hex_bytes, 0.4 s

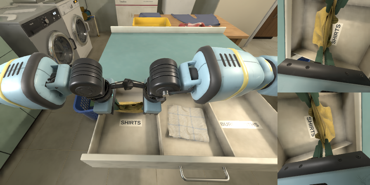R 24 375 264, -18 94 28, 1 -28 96, 9. L -92 374 263, 15 95 28, -2 29 -96, 8. Base. Head 0 48. Camera 1149, 0 74 67, 100 0 0

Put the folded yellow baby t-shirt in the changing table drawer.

7D066F8D67E67FF7FAF407F499A8D280D803802F42800800800800800
